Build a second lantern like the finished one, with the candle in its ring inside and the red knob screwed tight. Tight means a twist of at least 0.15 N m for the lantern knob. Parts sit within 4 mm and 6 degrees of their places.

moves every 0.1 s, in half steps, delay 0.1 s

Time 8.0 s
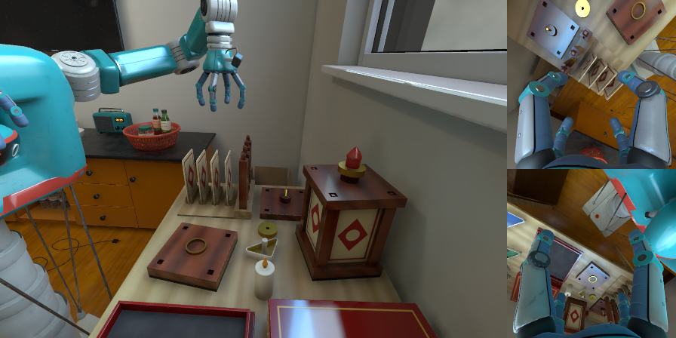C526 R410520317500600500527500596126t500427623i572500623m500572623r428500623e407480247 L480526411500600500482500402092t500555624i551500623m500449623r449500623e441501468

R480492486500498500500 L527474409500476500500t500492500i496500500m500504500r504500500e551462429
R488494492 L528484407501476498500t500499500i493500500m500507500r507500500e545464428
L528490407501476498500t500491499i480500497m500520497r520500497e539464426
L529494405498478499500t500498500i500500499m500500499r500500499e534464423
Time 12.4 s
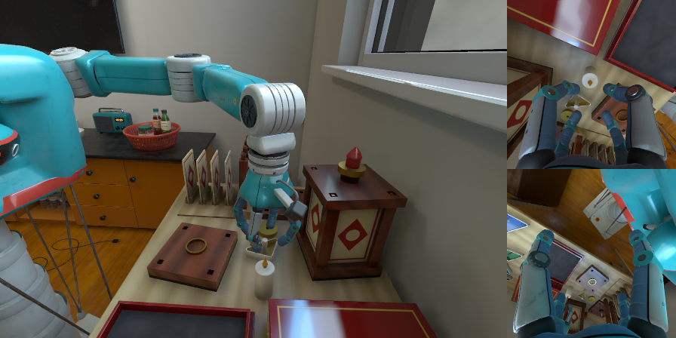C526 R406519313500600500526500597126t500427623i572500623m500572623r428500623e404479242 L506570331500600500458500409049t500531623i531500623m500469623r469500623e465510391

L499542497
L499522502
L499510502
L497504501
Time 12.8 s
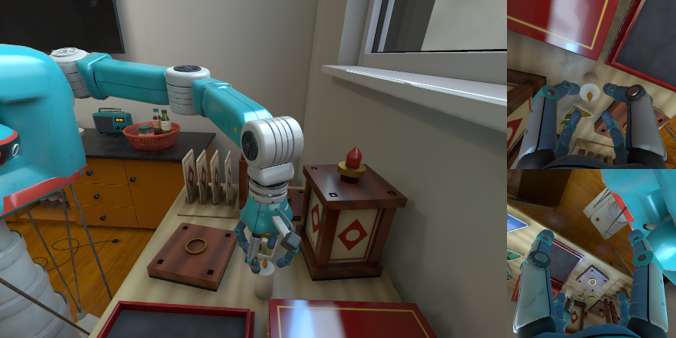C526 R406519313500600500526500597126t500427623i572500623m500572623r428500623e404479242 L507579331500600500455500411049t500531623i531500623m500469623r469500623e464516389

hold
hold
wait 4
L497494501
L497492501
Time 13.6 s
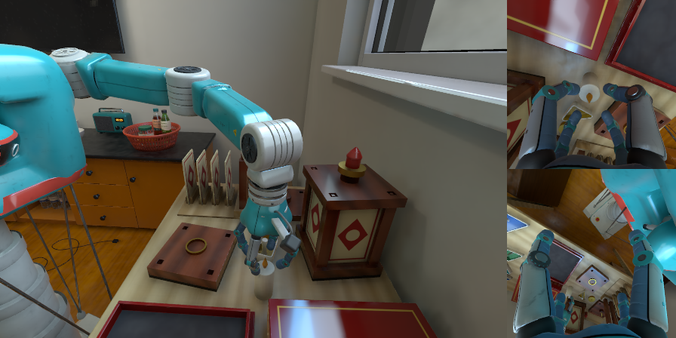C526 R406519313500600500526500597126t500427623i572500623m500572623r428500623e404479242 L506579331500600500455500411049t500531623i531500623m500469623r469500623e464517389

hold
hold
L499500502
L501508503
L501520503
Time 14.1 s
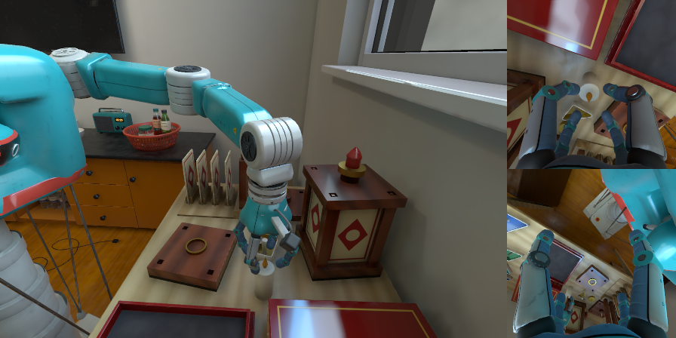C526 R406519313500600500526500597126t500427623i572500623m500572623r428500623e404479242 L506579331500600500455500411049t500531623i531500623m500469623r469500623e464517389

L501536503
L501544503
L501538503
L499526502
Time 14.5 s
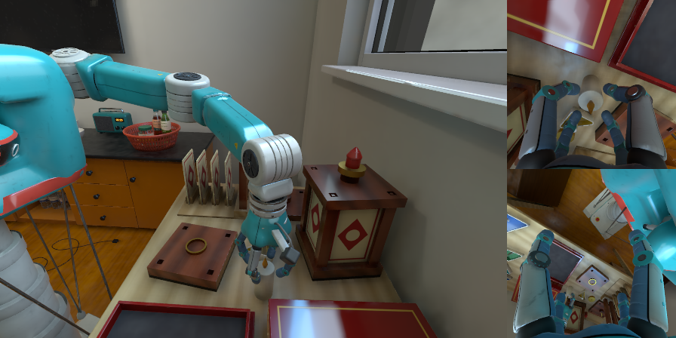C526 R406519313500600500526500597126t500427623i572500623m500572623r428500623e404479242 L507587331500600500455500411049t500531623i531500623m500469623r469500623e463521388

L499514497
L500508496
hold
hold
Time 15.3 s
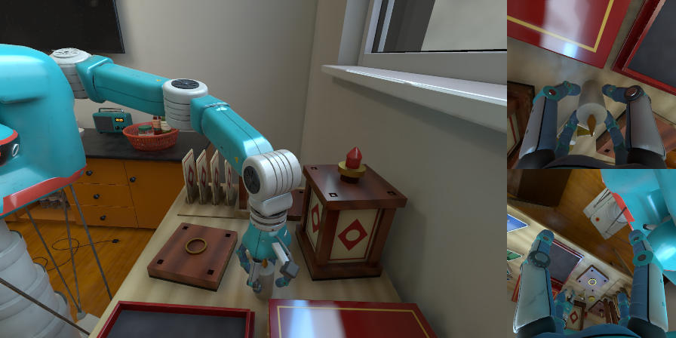C526 R406519313500600500526500597126t500427623i572500623m500572623r428500623e404479242 L507592331500600500455500411044t500528623i529500623m500471623r471500623e462524386

Lt500495500i496500500m500504500r504500500
Lt500495500i496500500m500504500r504500500
Lt500495500i496500500m500504500r504500500
Lt500500499i496500500m500499500r504500500
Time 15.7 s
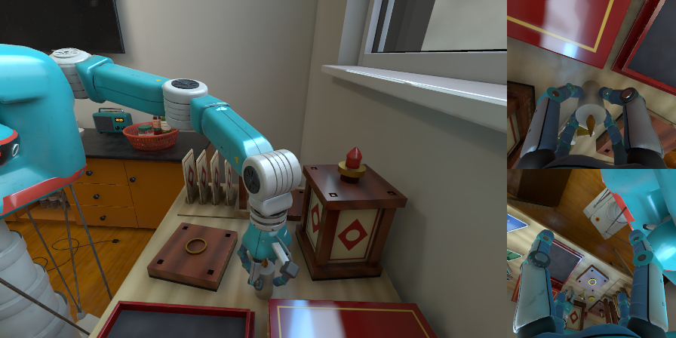C526 R406519313500600500526500597126t500427623i572500623m500572623r428500623e404479242 L507592331500600500455500411034t500523624i524500623m500475623r476500623e462524386

Lt500495498i495500498m500506498r505500498
Lt500487494i484500493m500518493r516500493
Lt500480490i475500486m500527486r525500486
Lt500480489i473500484m500529484r527500484
Li474500485r526500485
Lt500481490
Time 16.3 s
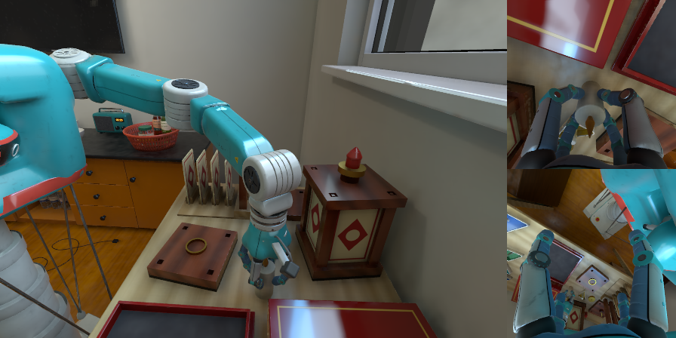C526 R406519313500600500526500597126t500427623i572500623m500572623r428500623e404479242 L507592331500600500455500411031t500520622i522500622m500476623r478500622e462524386

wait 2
L498482499
L495464502
L478446513
L458438526
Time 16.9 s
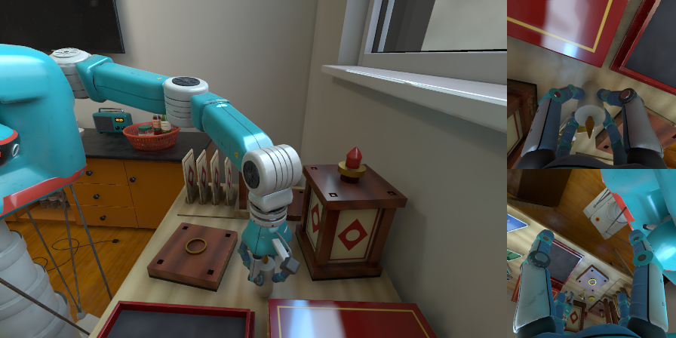C526 R406519313500600500526500597126t500427623i572500623m500572623r428500623e404479242 L507588331500600500455500411031t500520622i522500622m500476623r478500622e463522387

L436448540
L415468549
L405482556
L405488556
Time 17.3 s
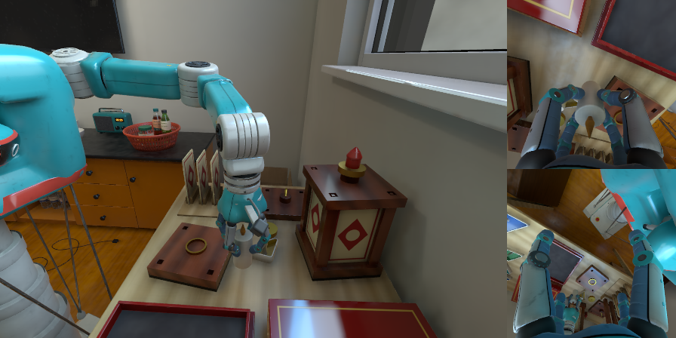C526 R406519313500600500526500597126t500427623i572500623m500572623r428500623e404479242 L494578339501600500455500411031t500520622i522500622m500476623r478500622e467514406

L409490553
L416492548
L437498536
L462504522
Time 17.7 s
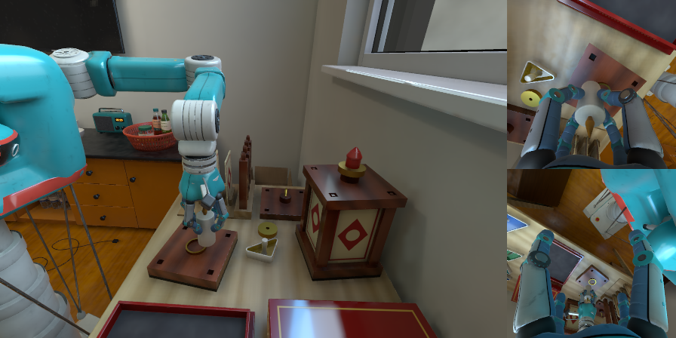C526 R406519313500600500526500597126t500427623i572500623m500572623r428500623e404479242 L475576350501600500455500411031t500520622i522500622m500476623r478500622e467511422

L482506509
L492506503
L497502501
Li474499486m500529484r526499486
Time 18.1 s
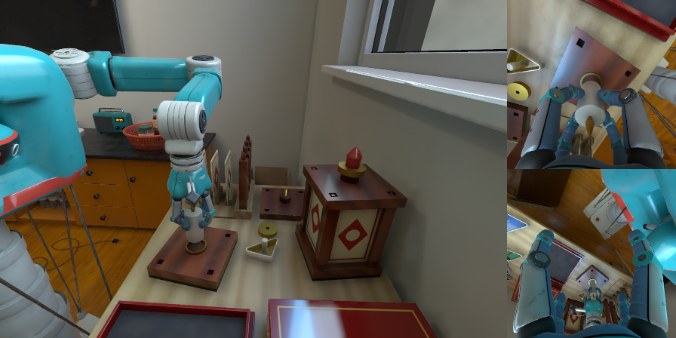C526 R406519313500600500526500597126t500427623i572500623m500572623r428500623e404479242 L470578353501600500455500411031t500520622i522500622m500476623r478500622e466512425

Li474499486r526499486
Li474499486r526499486
Li474499486r526499486
Li474499486r526499486
Li474498486r526498486
Li474498486r526498486
L498498499i474498486r526498486
L498504499i474498486r526498486
L499510497i474498486r526498486
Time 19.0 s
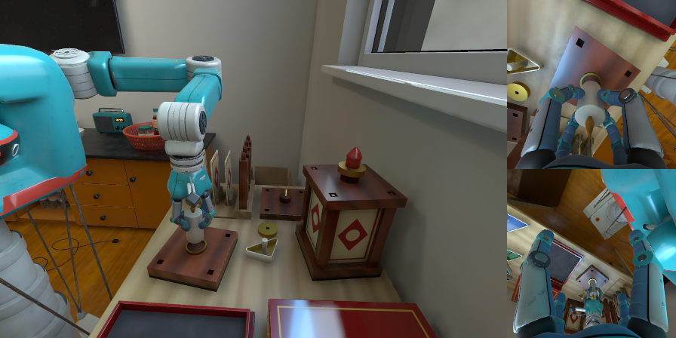C526 R406519313500600500526500597126t500427623i572500623m500572623r428500623e404479242 L470578353500600500455500411031t500520622i522500622m500476623r478500622e466512424

L499514497503500499500t500482491i474498486r526498486
L497516496i474498486r526498486
L497516496i474498486r526498486
L500514500i474498486r526498486
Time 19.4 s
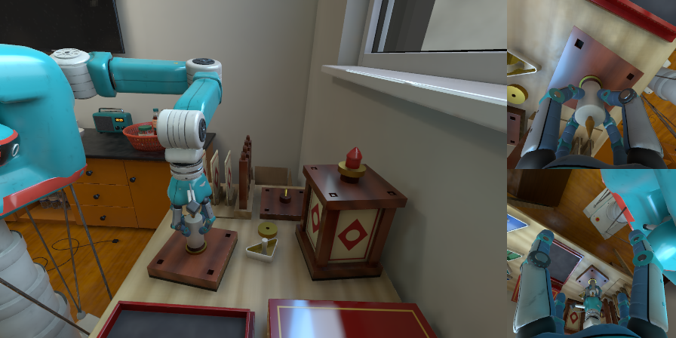C526 R406519313500600500526500597126t500427623i572500623m500572623r428500623e404479242 L470582352501600501455501411031t500520622i522500622m500476623r478500622e466514423

L499508502i474498486r526498486
L497504501i474498486r526498486
Li474498486r526498486
Li474498486r526498486
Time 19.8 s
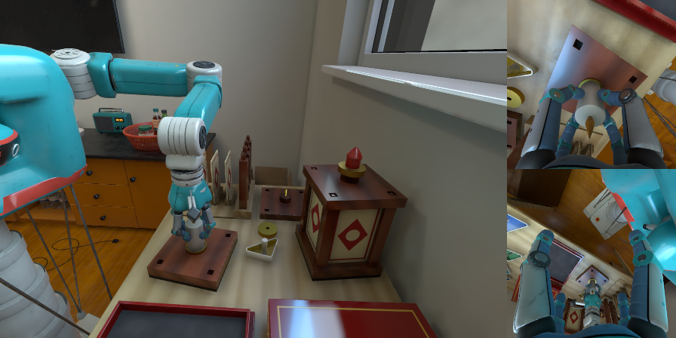C526 R406519313500600500526500597126t500427623i572500623m500572623r428500623e404479242 L470584352501600501455501411031t500520622i522500622m500476623r478500622e466515422

Li474498486r526498486
Li474498486r526498486
L499500502t500486493i480498490m500523488r520498490
Lt500495498i493499497m500508497r507499497e501494498
Lt500501500i501500500m500499500r499500500
Lt500502500i502500500m500498500r498500500
Lt500503500i503500500m500497500r497500500
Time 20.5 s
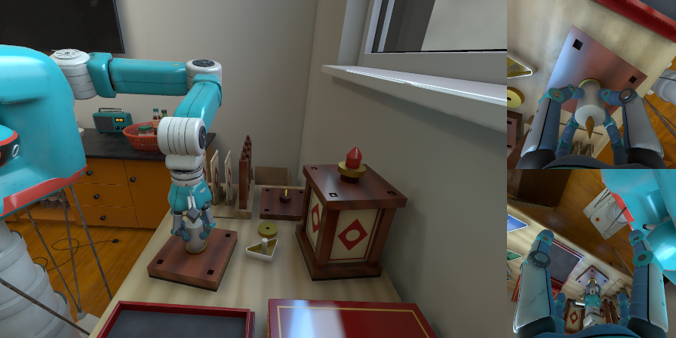C526 R406519313500600500526500597126t500427623i572500623m500572623r428500623e404479242 L470584352501600501455501411033t500521623i523500622m500475623r477500622e466514422

Lt500504500i504500500m500496500r496500500
Lt500508500i507500500m500494500r493500500
Li505500500m500497500r495500500
Lm500498500
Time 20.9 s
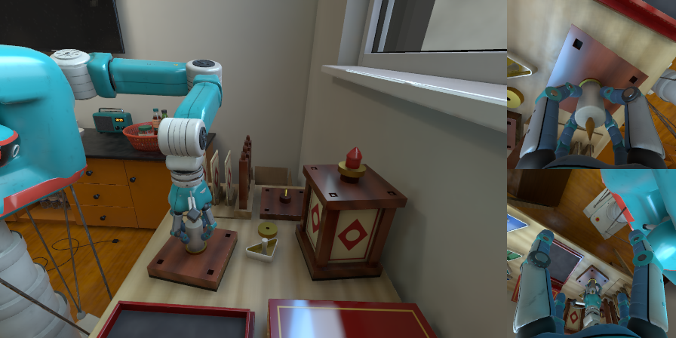C526 R406519313500600500526500597126t500427623i572500623m500572623r428500623e403479242 L470585352501600501455501411042t500526623i528500622m500471623r473500622e466515422

Li501500501r499500501
Li501500501r499500501
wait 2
L498484499
L498464499
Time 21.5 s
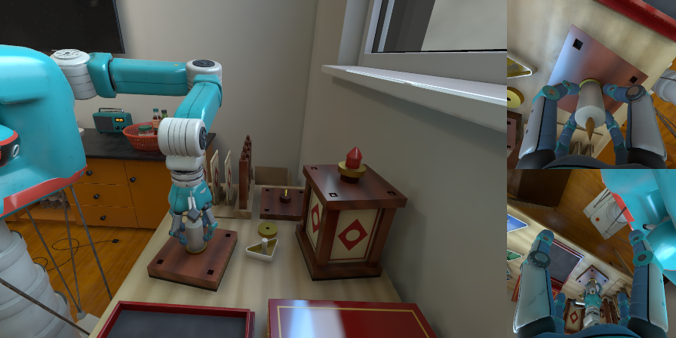C526 R406519313500600500526500597126t500427623i572500623m500572623r428500623e403479242 L470585352501600501455501411049t500531623i531500623m500469623r469500623e466515422

L500438500
L499416502t500497500i496500500m500504500r504500500
L502402505500498500500t500490500i495500500m500510500r505500500
L506400514500496500500i495500500r505500500
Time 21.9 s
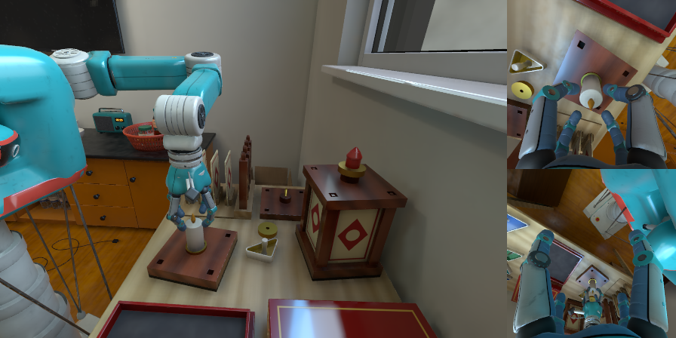C526 R406519313500600500526500597126t500427623i572500623m500572623r428500623e403479242 L470573352501600501455501411048t500530623i531500623m500469623r469500623e466508423

L520412537500490500500t500496500i495500500m500505500r505500500
L534428557500484500500t500498500i495500500m500503500r505500500
L544450573500478500500i498500499r502500499
L550468583500476500500t500494498i492500497m500509497r508500497
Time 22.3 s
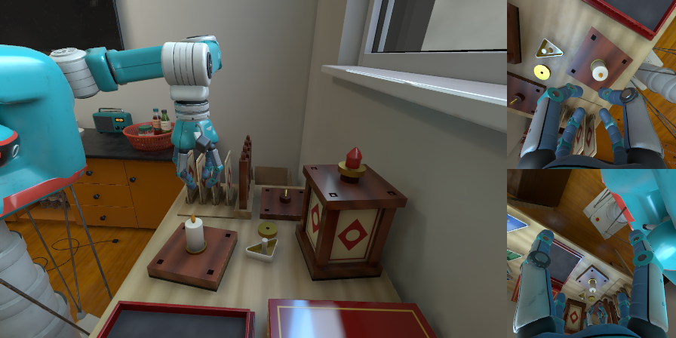C526 R406519313500600500526500597126t500427623i572500623m500572623r428500623e403479242 L474554360501600501462501408032t500522623i525500623m500477623r475500623e463499431

L550484588500476500500t500498500i496500499m500503499r504500499
L552492588500476500500t500495498i491500497m500508497r509500497e472490557
L551494586500474500500t500503502i501500502m500496502r499500502
L548492579500476500500t500503501m500496502
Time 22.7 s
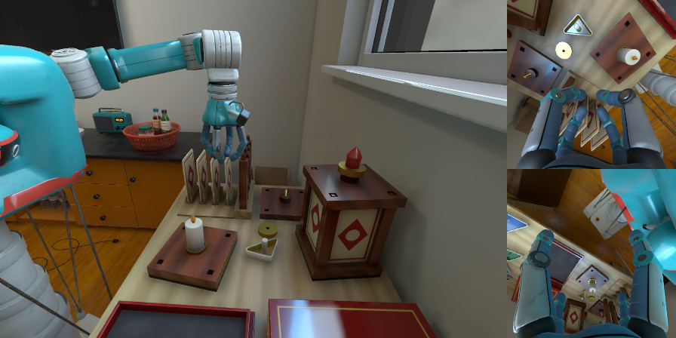C526 R406519313500600500526500597126t500427623i572500623m500572623r428500623e403479242 L486550379500600501480501402022t500518622i519500621m500483621r481500621e458496445

L536496563500482500500i504500502r496500502
L522498540500490500500
L512500521500494500500
L504502509
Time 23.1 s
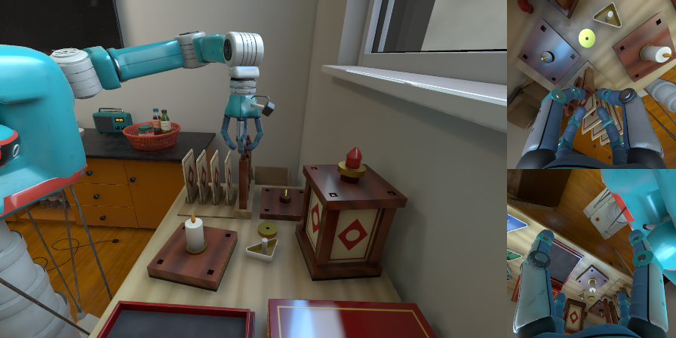C526 R406519313500600500526500597126t500427623i572500623m500572623r428500623e403479242 L494549392500600500493500400028t500521623i521500623m500480623r479500623e453496452

hold
hold
hold
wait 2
L496508503
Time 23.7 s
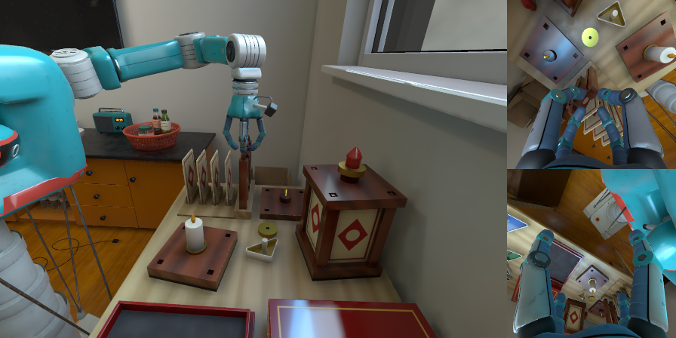C526 R406519313500600500526500597126t500427623i572500623m500572623r428500623e403479242 L495550394500600500495500400029t500521623i521500623m500479623r479500623e453496453

L494520504
L494534504501502498500
L496544504
L497538501
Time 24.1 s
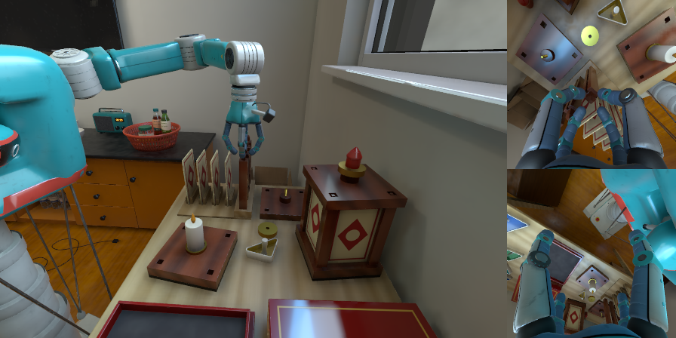C526 R406519313500600500526500597126t500427623i572500623m500572623r428500623e403479242 L494554394500600501494501400029t500521623i521500623m500479623r479500623e453498453

L497526501
L500514500
L501506498
hold
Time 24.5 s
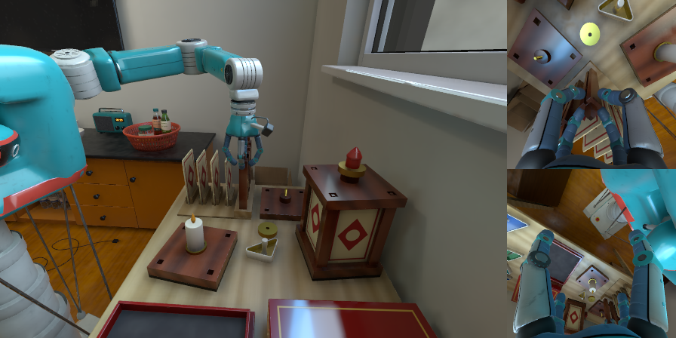C526 R406519313500600500526500597126t500427623i572500623m500572623r428500623e404479242 L494561394501600501494501400029t500521623i521500623m500479623r479500623e454501454

L499498497
L498498499t500496500i496500500m500504500r504500500
Lt500495500i495500500m500505500r505500500
Lt500495500i495500500m500505500r505500500
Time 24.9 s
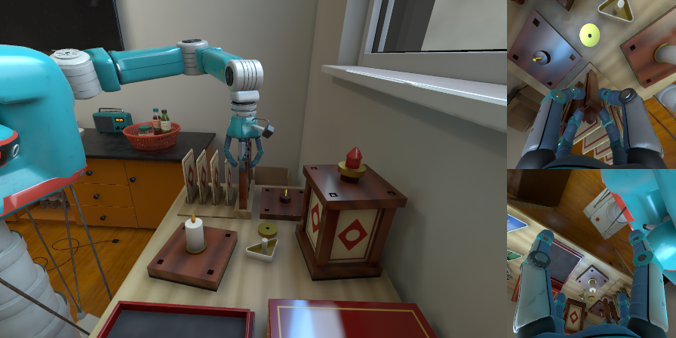C526 R406519313500600500526500597126t500427623i572500623m500572623r428500623e403479242 L495562394501600501494501400027t500521623i521500623m500480623r480500623e454501453

Lt500495500i495500500m500506500r505500500
Lt500495500i494500500m500503500r505500500
Lt500496498i494500497m500507497r506500497
Lt500488493i481500489m500520489r518500489
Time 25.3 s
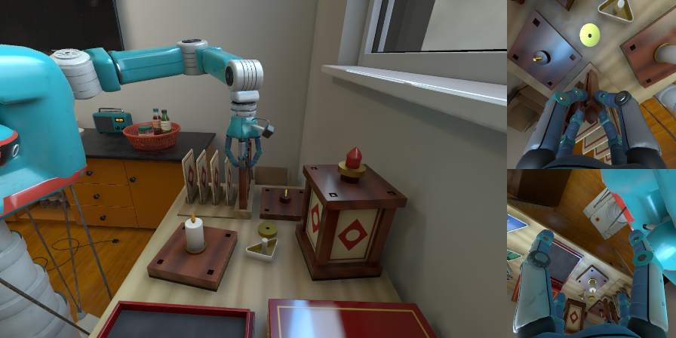C526 R406519313500600500526500597126t500427623i572500623m500572623r428500623e403479242 L495562394501600501494501400019t500516624i516500624m500483624r484500624e454501453

Lt500480487i471500480m500530479r529500480
Lt500478485i469500477m500532476r531500477
hold
Lt500479486m500531477r530500478
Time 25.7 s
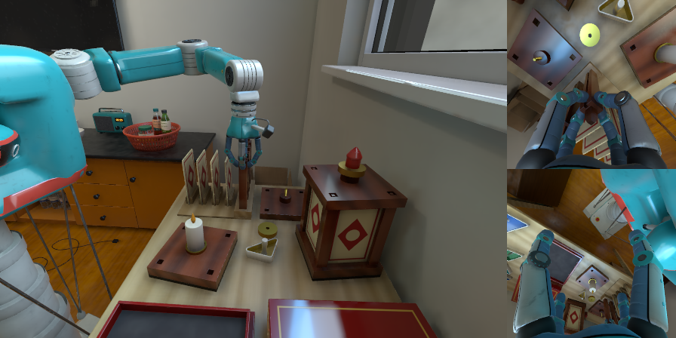C526 R406519313500600500526500597126t500427623i572500623m500572623r428500623e404479242 L495562394501600501494501400015t500514622i514500623m500486623r486500623e454501453

hold
hold
L498482499
L498466499
L499450502
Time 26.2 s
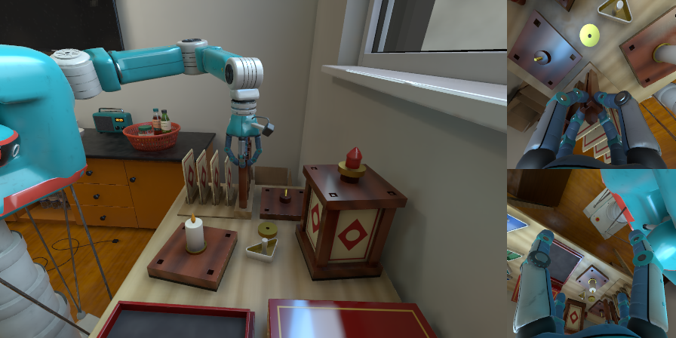C526 R406519313500600500526500597126t500427623i572500623m500572623r428500623e404479242 L495560394501600501494501400015t500514622i514500623m500486623r486500622e454501453

L496436498
L482426478
L465422458500504500500
L450434439500506500500e510468471
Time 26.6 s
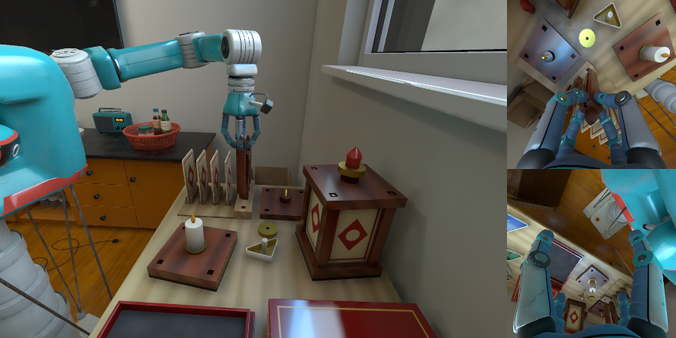C526 R406519313500600500526500597126t500427623i572500623m500572623r428500623e404479242 L492546390501600500493500400015t500514622i514500623m500486623r486500622e453496452

L440450428500506500500
L436462421500506500500
L435468419500506500500
L434472418500508500500
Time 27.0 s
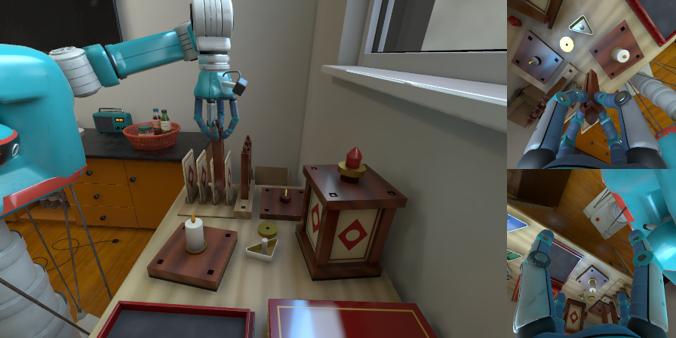C526 R406519313500600500526500597126t500427623i572500623m500572623r428500623e404479242 L479536374501600500488501401015t500514622i514500623m500486623r486500622e456490444

L432478417499508502500
L431490419499506502500e517482430
L433502420500506500500e516488428
L437522424500508500500e517504426
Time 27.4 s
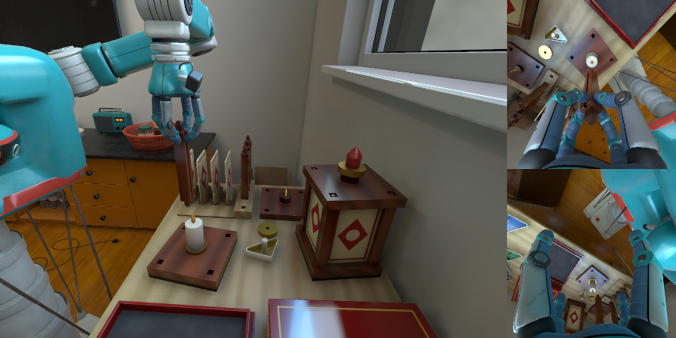C526 R406519313500600500526500597126t500427623i572500623m500572623r428500623e404479242 L464533356501600500483500401015t500514622i514500623m500486623r486500622e461487430

L444544432498506499500e515514429
L460568451498504499500
L476580472
L487566489
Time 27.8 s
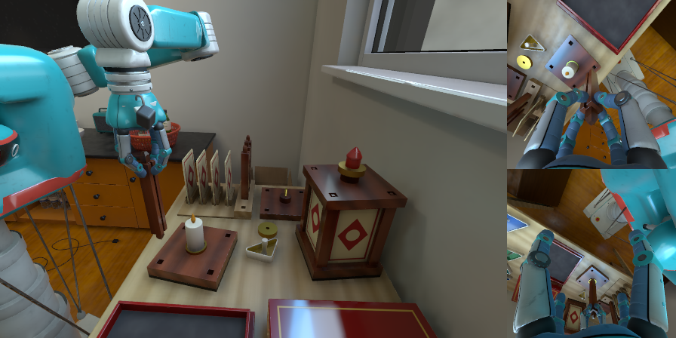C526 R406519313500600500526500597126t500427623i572500623m500572623r428500623e403479242 L454545343501600500479500402015t500514622i514500623m500486623r486500622e464490415

L495540497
L497520501
L499508502
L500502500
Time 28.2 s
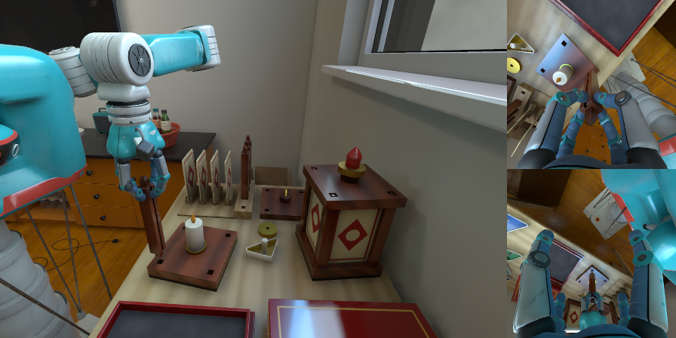C526 R406519313500600500526500597126t500427623i572500623m500572623r428500623e404479242 L453554342501600500479500402015t500514622i514500623m500486623r486500622e466495413

hold
hold
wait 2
L497504501500502500500
L497512501501502503500
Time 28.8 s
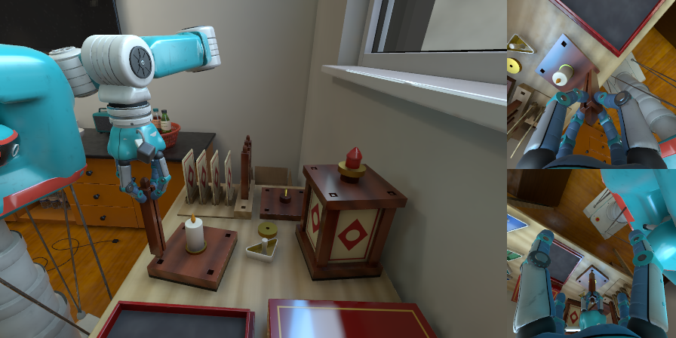C526 R406519313500600500526500597126t500427623i572500623m500572623r428500623e404479242 L453554342501600500479500402015t500514622i514500623m500486623r486500622e466496413

L497518501
L497518501
L497518501
L499516502
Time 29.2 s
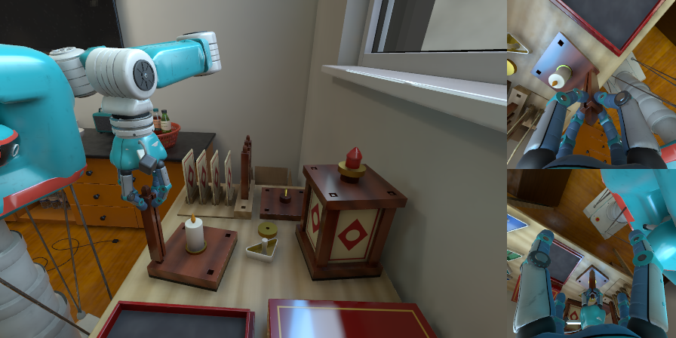C526 R406519313500600500526500597126t500427623i572500623m500572623r428500623e404479242 L453559342500600500478500402015t500514622i514500622m500486623r486500622e466498413

L499512502
L498508499
L498502499
hold
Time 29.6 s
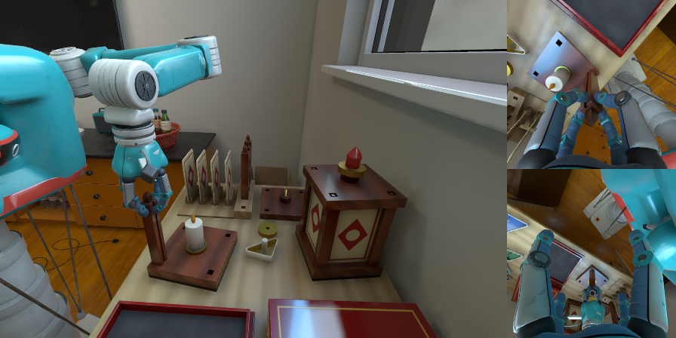C526 R406519313500600500526500597126t500427623i572500623m500572623r428500623e404479242 L453562342500600500478500402015t500514622i514500622m500486623r486500622e467500413

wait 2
Lt500484490i477500485m499524484r524500485
Lt500494497i491500496m500509496r509500496
Lt500501500i501500500m500499500r499500500
Lt500502500i502500500m500498500r498500500
Lt500503500i503500500m500497500r497500500
Lt500504500i503500500m500497500r497500500
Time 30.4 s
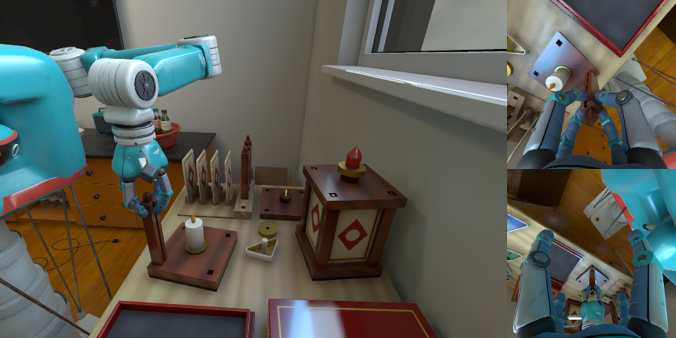C526 R406519313500600500526500597126t500427623i572500623m500572623r428500623e404479242 L453562342500600500478500402020t500517623i517500623m500483623r483500623e467500413

Lt500506500i506500500m500494500r494500500
Lt500504500
hold
Lt500501500
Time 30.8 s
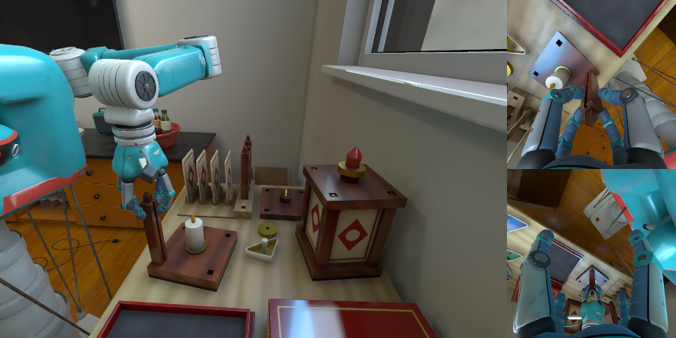C526 R406519313500600500526500597126t500427623i572500623m500572623r428500623e404479242 L453562342500600500478500402031t500522623i522500623m500478623r478500623e467500413

hold
hold
L497484501
L499464502m500501500
L504440506t500497499i494500498m500506498r506500498
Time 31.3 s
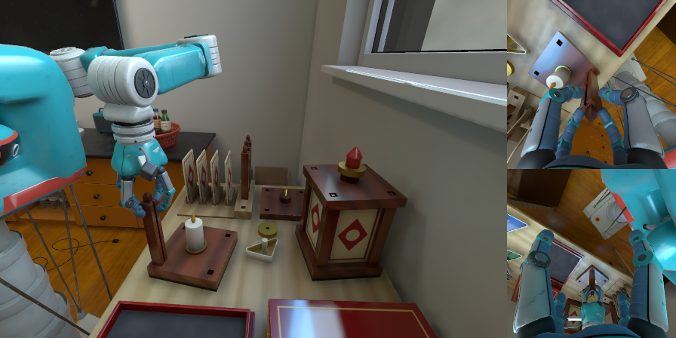C526 R406519313500600500526500597126t500427623i572500623m500572623r428500623e404479242 L453560342500600500478500402033t500523623i523500623m500477623r477500623e467500413

L510426516500498500500t500498500i498500500m500502500r502500500
L527446545500496500500t500497499i494500498m500506498r506500498
L545476576500496500500t500500501i501500501m500499501r499500501
L556492590500494500500
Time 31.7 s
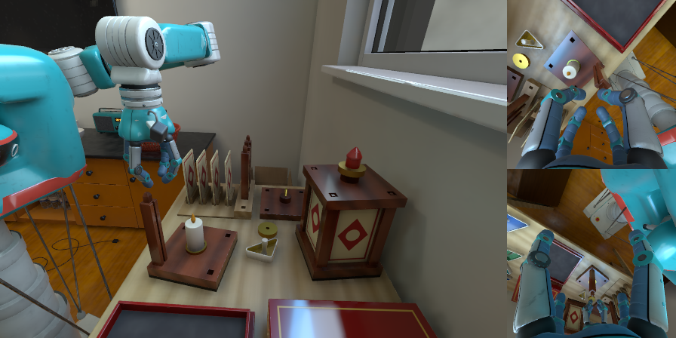C526 R406519313500600500526500597126t500427623i572500623m500572623r428500623e404479242 L458548349500600500480500402026t500520622i519500622m500481622r481500622e465494419

L558498591500494500500m500497501e476500589
L557500588500494500500e472498584
L557500588500494500500e470500574
L556500590501494498500
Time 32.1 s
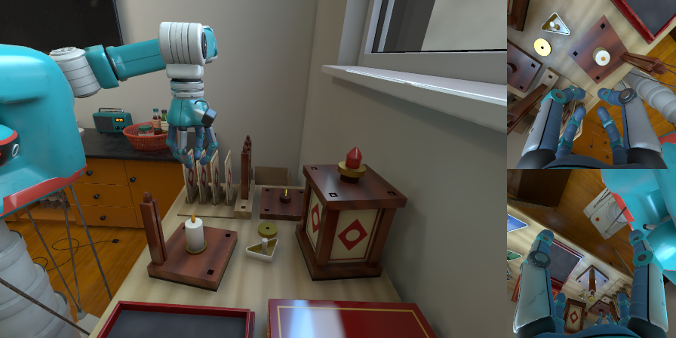C526 R406519313500600500526500597126t500427623i572500623m500572623r428500623e403479242 L471548369500600500484500401029t500521623i521500623m500479623r479500623e460494438

L556500590501494498500
L557498588500492500500
L557498588500492500500
L555500587501494498500
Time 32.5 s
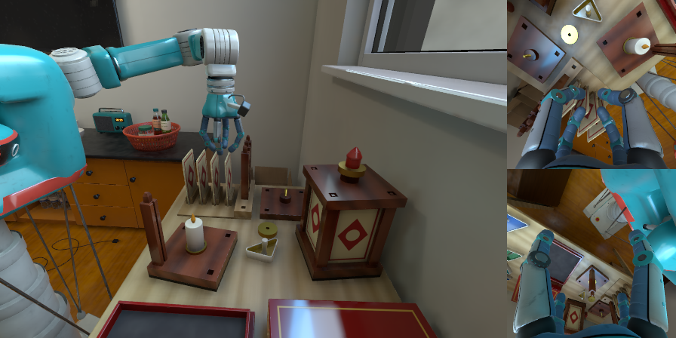C526 R406519313500600500526500597126t500427623i572500623m500572623r428500623e404479242 L484548389500600500490500401029t500521623i521500623m500479623r479500623e453494453

L553500582503494499500
L540498562
L526500542500498500500
L513502522
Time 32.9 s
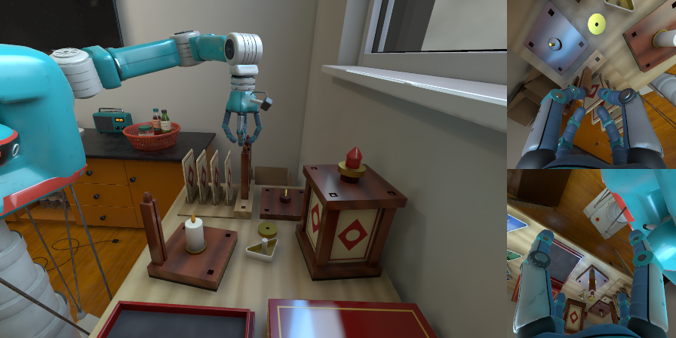C526 R406519313500600500526500597126t500427623i572500623m500572623r428500623e404479242 L494549404500600501493501400029t500521623i521500623m500479623r479500623e448495459

L504504509
hold
hold
hold
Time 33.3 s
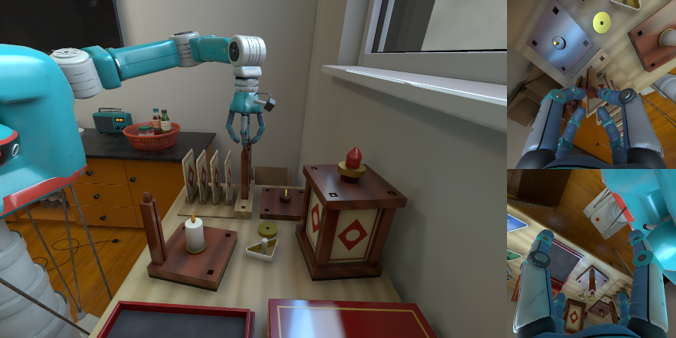C526 R406519313500600500526500597126t500427623i572500623m500572623r428500623e404479242 L495550406500600500494500400029t500521623i521500623m500479623r479500623e447495460

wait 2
L496508503
L496520504501498498500
L497534505
L496542503498498499500e498506504
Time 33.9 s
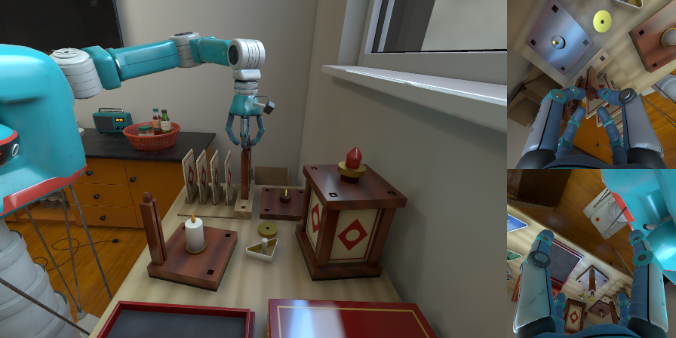C526 R406519313500600500526500597126t500427623i572500623m500572623r428500623e404479242 L495552407501600501494501400029t500521623i521500623m500479623r479500623e447496461

L497538501
L500524500
L498516499
L501506498
